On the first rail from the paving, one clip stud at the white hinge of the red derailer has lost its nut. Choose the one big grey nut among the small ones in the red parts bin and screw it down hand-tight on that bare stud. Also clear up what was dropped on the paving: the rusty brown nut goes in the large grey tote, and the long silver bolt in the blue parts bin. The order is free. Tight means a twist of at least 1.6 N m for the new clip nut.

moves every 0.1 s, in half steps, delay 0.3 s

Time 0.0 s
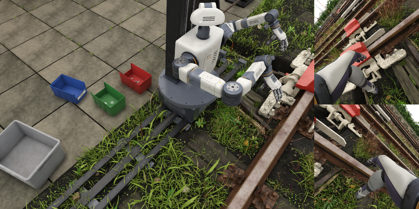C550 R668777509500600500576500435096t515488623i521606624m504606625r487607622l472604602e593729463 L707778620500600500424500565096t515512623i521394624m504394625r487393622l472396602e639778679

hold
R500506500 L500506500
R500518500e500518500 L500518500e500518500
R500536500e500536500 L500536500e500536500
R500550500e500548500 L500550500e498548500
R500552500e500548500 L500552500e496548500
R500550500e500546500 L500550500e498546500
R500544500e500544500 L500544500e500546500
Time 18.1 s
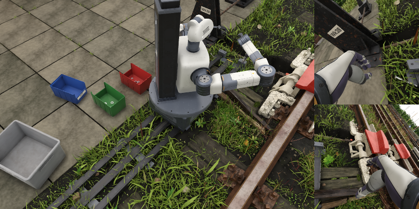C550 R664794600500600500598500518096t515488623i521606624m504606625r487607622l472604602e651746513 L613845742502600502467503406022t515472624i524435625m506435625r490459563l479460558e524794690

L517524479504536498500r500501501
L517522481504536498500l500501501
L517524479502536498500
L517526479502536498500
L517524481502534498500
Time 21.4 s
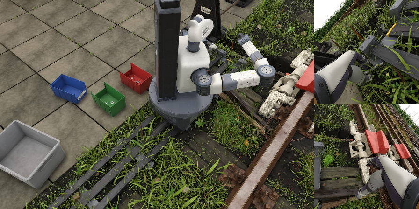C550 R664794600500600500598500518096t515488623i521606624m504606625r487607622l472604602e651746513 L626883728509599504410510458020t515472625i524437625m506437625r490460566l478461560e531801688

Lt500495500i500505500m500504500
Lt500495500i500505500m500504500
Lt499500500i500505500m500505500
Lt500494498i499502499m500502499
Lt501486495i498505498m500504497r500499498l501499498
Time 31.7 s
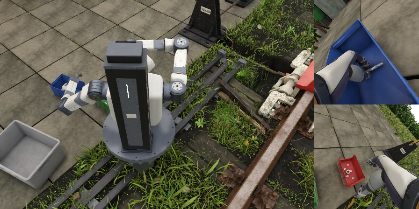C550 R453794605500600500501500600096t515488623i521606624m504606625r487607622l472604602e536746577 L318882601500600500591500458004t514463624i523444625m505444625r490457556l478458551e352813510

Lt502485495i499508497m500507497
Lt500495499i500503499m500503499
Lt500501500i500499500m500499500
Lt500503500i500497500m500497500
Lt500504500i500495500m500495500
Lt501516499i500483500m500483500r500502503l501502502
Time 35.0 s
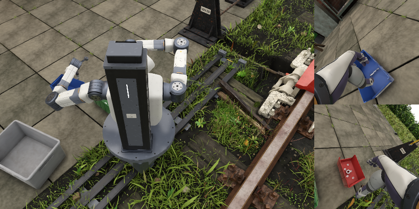C550 R453794605500600500501500600096t515488623i521606624m504606625r487607622l472604602e536746577 L343836606500600500572500431048t515485624i524421625m507422625r490460566l479461559e341797508

L524494505500510498500
L508498502
hold
hold
hold
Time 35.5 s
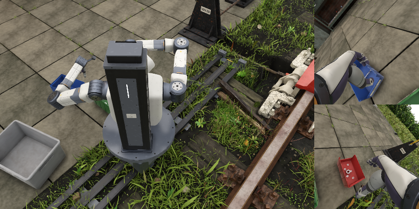C550 R453794605500600500501500600096t515488623i521606624m504606625r487607622l472604602e536746577 L354833608500600500562500421048t515485624i524421625m507422625r490460566l479461559e342798510

hold
B499501495
B498502487
B496503477
B495504467
B493506458
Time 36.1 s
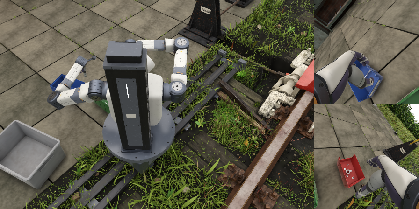C550 R454794605500600500503500600096t515488623i521606624m504606625r487607622l472604602e538746575 L356833609500600500560500420048t515485624i524421625m507422625r490460566l479461559e342798512

B491507450
B489507443
B487508436
B485508431
B483508425
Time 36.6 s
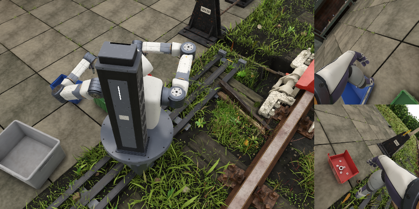C550 R472794602500600500519500598096t515488623i521606624m504606625r487607622l472604602e549746559 L375833622500600499547499412048t515485624i524421625m507422625r490460566l479461559e346798529

B483508422
B481507419
L500500500502500500500 B480506416
B480505416
B480504417
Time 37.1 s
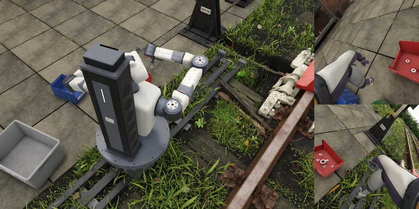C550 R501794588500600500545500589096t515488623i521606624m504606625r487607622l472604602e564746526 L414833634500600499521499402048t515485624i524421625m507422625r490460566l479461559e360798552

B480502421
B481501424
B482500426
B484499431
B486498437
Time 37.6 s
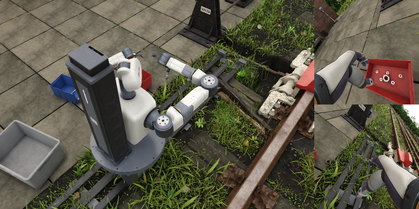C550 R529794563500600500570500572096t515488623i521606624m504606625r487607622l472604602e570746484 L459833632500600500491500400048t515485624i524421625m507422625r490460566l479461559e383798570

B488498446
B490498453
B492498462
B494498470
B495498481
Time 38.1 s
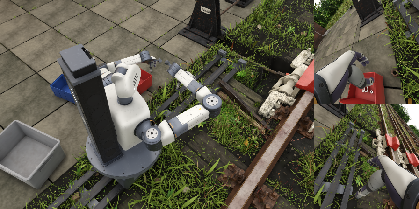C550 R546794538500600500584500555096t515488623i521606624m504606625r487607622l472604602e569746453 L493833621500600500469500405048t515485624i524421625m507422625r490460566l479461559e405798577

B497499490
hold
hold
hold
hold
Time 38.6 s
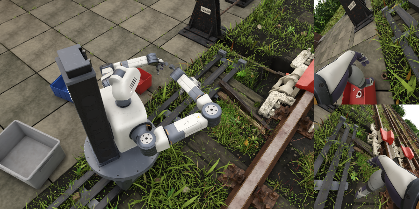C550 R550794530500600500587500549096t515488623i521606624m504606625r487607622l472604602e567746443 L502833616500600500463500407048t515485624i524421625m507422625r490460566l479461559e412798578

L500518502500502500500t500507500i500493500m500493500
L500540502
L500566504500504500500
L502580506500506500500
L500590506500508500500
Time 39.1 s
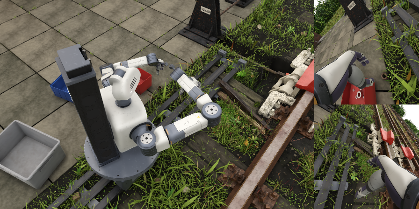C550 R550794530500600500587500549096t515488623i521606624m504606625r487607622l472604602e567746443 L502837617500600500462500407058t515490624i524416625m507417625r490460566l479461559e411800577

L500590504500508500500
L500592504
L500590504
L500580502
L500566500
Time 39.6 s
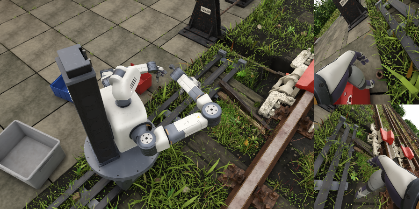C550 R550794530500600500587500549096t515488623i521606624m504606625r487607622l472604602e567746443 L503859618500600500457500410062t515492624i524415625m507415625r490460566l479461559e412807572

L500554498
L500542500
L500524500
hold
hold
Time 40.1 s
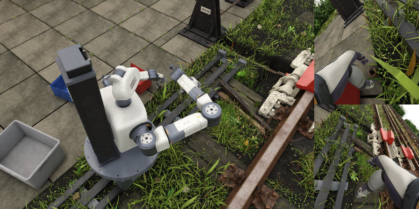C550 R550794530500600500587500549096t515488623i521606624m504606625r487607622l472604602e567746443 L502876618500600500457500410062t515492624i524415625m507415625r490460566l479461559e414814568

hold
L500512500t500493500i500506500m500505500
L500526500
L502532500i500505500m500505500
L502524500t500496500i500505500m500505500
L500516500t500496500i500505500m500505500
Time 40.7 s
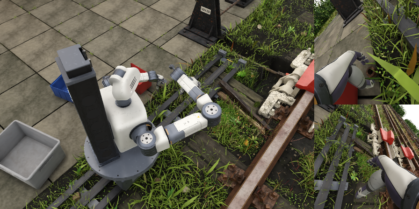C550 R550794530500600500587500549096t515488623i521606624m504606625r487607622l472604602e567746443 L502879618500600500457500410053t515487624i524419625m507419625r490460566l479461559e415815567

L500510500i500505500m500505500e500498502
Lt500496500i500505500m500505500
Li500505500m500505500
Lt500497500i500504500m500505500
Lt500497500i500505500m500505500
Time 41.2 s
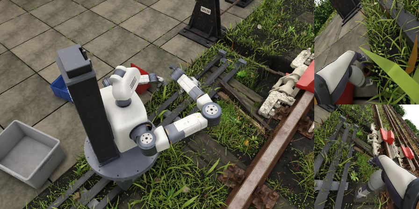C550 R550794530500600500587500549096t515488623i521606624m504606625r487607622l472604602e567746443 L503883618500600500457500410040t515482624i524426625m507426625r490460566l479461559e416816566

Lt500500501i500499500m500505500
Lt500494499i499502499m500503499r500500499
Lt501484497i499506499m499505498r500500497l500500498
Lt502477494i499510498m499508496
Lt501479495r500500497l501500497
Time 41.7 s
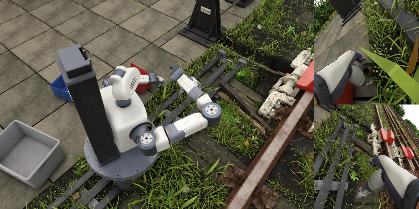C550 R550794530500600500587500549096t515488623i521606624m504606625r487607622l472604602e567746443 L503883618500600500457500410035t515481625i524430625m507431626r490460566l479461559e416816566

L500488500t501479495i499511498m500511497r500500497
L500466500m500511497r500500497l501499498
L500438500r500500497l500500498
L500412500i499511497r500500497l500500498
L492398502
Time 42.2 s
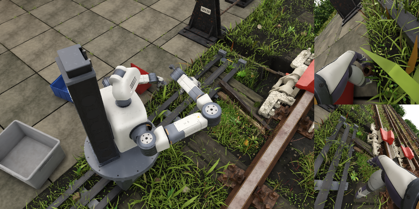C550 R550794530500600500587500549096t515488623i521606624m504606625r487607622l472604602e567746443 L503881618500600500457500410032t515478624i523431626m506431625r490460561l479460556e415815567

L480392505r500499497l500499498
L460402510496494500500
L437418515492484500500e449430524
L417432519490478502500t502478494r499499499l500499499
L407442522488478502500
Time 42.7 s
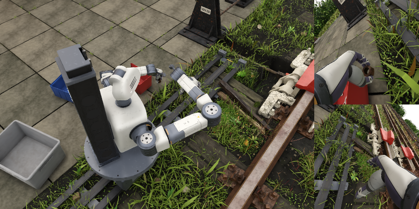C550 R550794530500600500587500549096t515488623i521606624m504606625r487607622l472604602e567746443 L498856619500600499459500409032t515478624i524431625m506432625r491459557l479460552e408804573

L403452520488478502500
L403454520490478502500r500498499e437454485
L401456516490478502500
L398460510488478502500
L396462504490478502500
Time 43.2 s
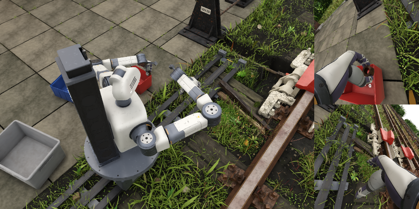C550 R550794530500600500587500549096t515488623i521606624m504606625r487607622l472604602e567746443 L475841623500600491477491403032t515478624i524431625m506432625r490458556l478458552e391786574

L394464500490476502500
L394466494490478502500
L394468492490478502500e466520451
L402472492490480502500e470512457
L414476494490482502500
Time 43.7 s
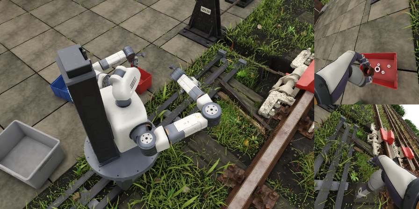C550 R550794530500600500587500549096t515488623i521606624m504606625r487607622l472604602e567746443 L449831624502598482497482402032t515478624i524431625m506431626r490457556l478458551e379793561

L428480495492486502500
L444486494494488502500
L462490496496492502500
L482496499498496502500
hold
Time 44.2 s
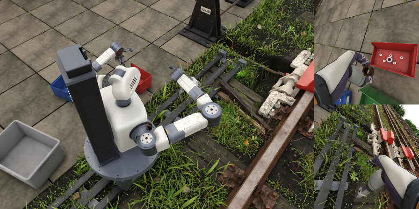C550 R550794530500600500587500549096t515488623i521606624m504606625r487607622l472604602e567746443 L428825622504597475511475404032t515478624i524431625m506431626r490457556l478458551e374796552

Lt503479495l500500499
hold
L500498500
B500500503
B501500509
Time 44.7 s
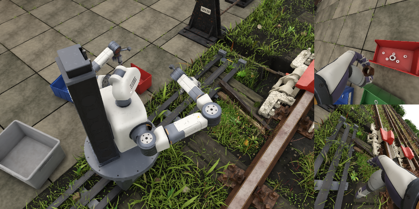C550 R550794530500600500587500549096t515488623i521606624m504606625r487607622l472604602e567746443 L426825621503597474513474404032t515478624i524431625m506432625r490457556l478458551e373796551

B501500517
B502501524
B502501530
B503501537
B504501543
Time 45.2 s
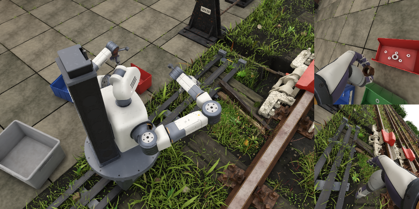C550 R546794535500600500585500553096t515488623i521606624m504606625r487607622l472604602e568746449 L418824620505597475517474405032t516478624i524431625m506432625r490457556l478459551e369796548

B505501549
B505501554
B505501560
B506501565
B507501569
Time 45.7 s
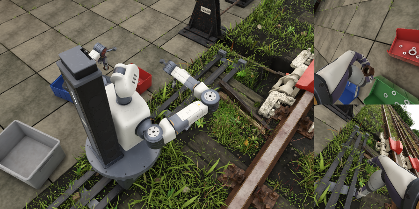C550 R533794551500600500575500566096t515488623i521606624m504606625r487607622l472604602e568746470 L392824615509597476532474409032t516478624i524431625m506432625r490457556l478458551e356796536

B507500572
B508500576
B508500580
B509499582
B509498584
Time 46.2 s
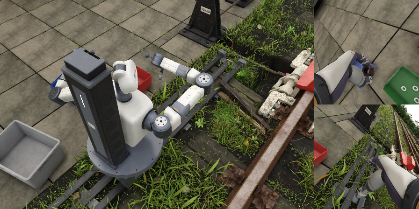C550 R506794572500600500555500583096t515488623i521606624m504606625r487607622l472604602e561746503 L354824598515597479555474420032t516478624i524431625m506432625r490457556l478458551e339796511

B509498585
B509497586
B509496587
B509496586
B508496585
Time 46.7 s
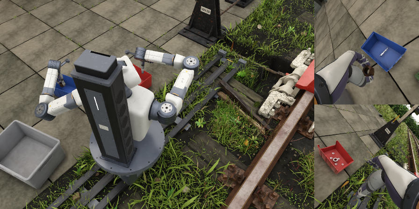C550 R470794587500600500527500596096t515488623i521606624m504606625r487607622l472604602e544746538 L318825564521597484577474441032t516478624i524431625m506432625r490457556l478458551e330796478

B508495584
B507495582
B507495581
B506495577
B505494573
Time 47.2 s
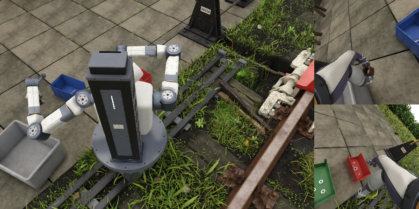C550 R433794589500600500496500600096t515488623i521606624m504606625r487607622l472604602e518746565 L295824521524597492591474468032t516478624i524431625m506432625r490457556l478458551e334796442

B504495569
B504495564
B503495560
B502496556
Lt501478494 B502497550
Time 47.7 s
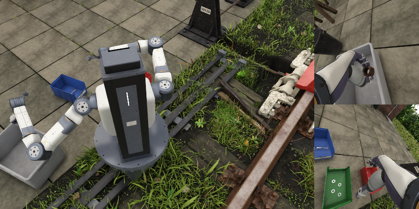C550 R403794581500600500470500595096t515488623i521606624m504606625r487607622l472604602e491746580 L288825479526597498596474493032t516478624i524431625m506432625r490457556l478458551e346796413

B502497542
B501497536
B501498530
B501498524
B500498517
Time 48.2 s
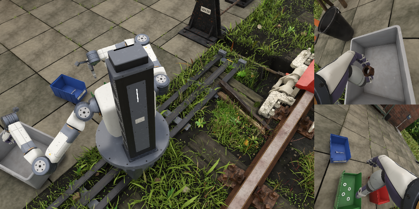C550 R385794571500600500453500589096t515488623i521606624m504606625r487607622l472604602e472746586 L289824450526597503596474510032t515478624i524431625m506432625r490457556l478458551e358796395

B500499510
hold
hold
L502520506
L505544514
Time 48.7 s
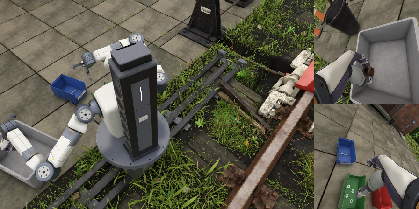C550 R379794567500600500449500586096t515488623i521606624m504606625r487607622l472604602e465746586 L291825440526597504595474515032t515478624i524431625m506432625r490457556l478458551e362796390

L507572520
L507590522
L505602516e516522503
L502608510e516522505
L502610504e514524507
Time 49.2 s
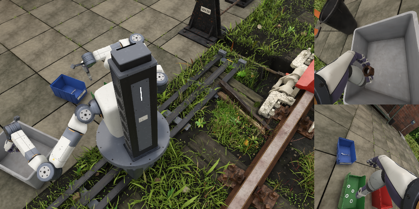C550 R379794567500600500449500586096t515488623i521606624m504606625r487607622l472604602e466746586 L292838444526597504595474515032t515478624i524431625m506432625r490457556l478458551e364799391

L500606502
L500600500
L500588502
L500574502
L502560500
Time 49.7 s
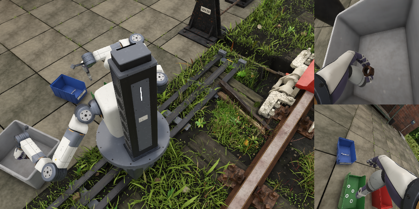C550 R379794567500600500449500586096t515488623i521606624m504606625r487607622l472604602e466746586 L292866445526596504595474515032t515478624i524431625m506432626r490457556l478458551e367806394

L500544500
L500532500
L500516500
hold
hold
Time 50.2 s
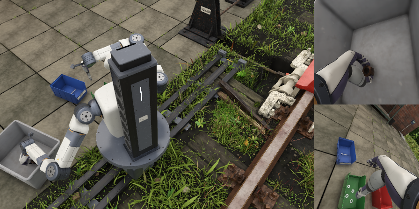C550 R379794567500600500449500586096t515488623i521606624m504606625r487607622l472604602e466746586 L292880446526597504595474515032t515478624i524431625m506432626r490457556l478459551e369811397

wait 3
L498498498
hold
hold
L500498500
hold
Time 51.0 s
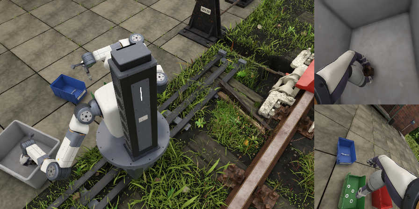C550 R379794567500600500449500586096t515488623i521606624m504606625r487607622l472604602e466746586 L292881446526597504595474515032t515478624i524431625m506432626r490457556l478458551e369811397

Lt502484496i499508498m500508497
Lt501494499i500503499m500503499
Lt500501500i500499500m500499500
Lt500503500i500497500m500497500
Lt500505500i500495500m500495500
Lt500509500i500489500m500488500r500502503l500501503
Lt500507500i500492500m500491500r500501503
Lt500503500r500502507l501502506
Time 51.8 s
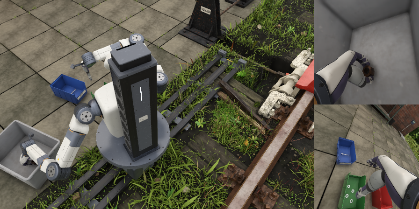C550 R379794567500600500449500586096t515488623i521606624m504606625r487607622l472604602e466746586 L292881446526597504595474515037t515482624i524429625m507429626r490457556l478458551e369811397

Lt500499500r500501504l501501503
hold
Lr500500502l500500502
hold
Lr500500502
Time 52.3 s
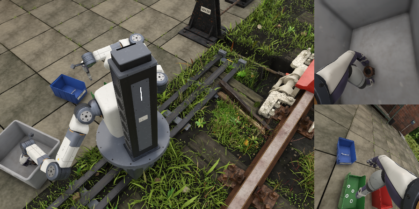C550 R379794567500600500449500586096t515488623i521606624m504606625r487607622l472604602e466746586 L292881446525597504595474515052t515487624i524420625m507419626r490459562l478461556e369811397

L500488500r500500502l501500502
L500472500
L500448500e493478484
L500430500r500501501e493470480
L500410500e491468480
L500398500e491470480
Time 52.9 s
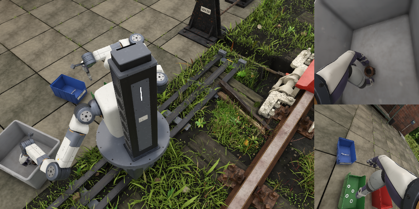C550 R379794567500600500449500586096t515488623i521606624m504606625r487607622l472604602e466746586 L292877446525597504595474515052t515487624i524420625m507419626r490459565l479461559e368809396

L502394500e487470485
L500394500e486472489
L498392500e482472493
L498394496e480474495
L489406486500496500500e480476499
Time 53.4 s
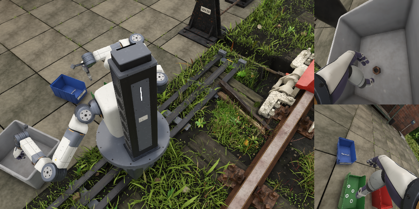C550 R379794567500600500449500586096t515488623i521606624m504606625r487607622l472604602e466746587 L293852446525597504595475515052t515487624i524420625m507419626r490460566l479461559e366801391

L479422477498492500500
L477446473496480502500
L479470475494470506500
L479484473494464508500
L477490471494464506500
